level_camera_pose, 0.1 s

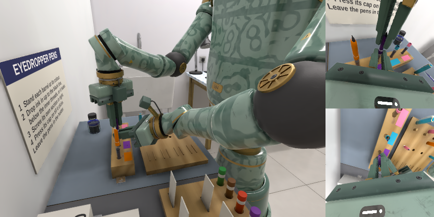R -139 243 473, 0 100 0, 67 0 74, 9. L -132 283 471, -90 34 27, 28 -1 96, 11. Base. Camera 367, 0 39 92, 100 0 0
R465561368500600500567500574009 L467571368410534527528499596011 B500500500

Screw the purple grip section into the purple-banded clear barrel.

R465561368500600500567500574000 L467571368410534527528499596000
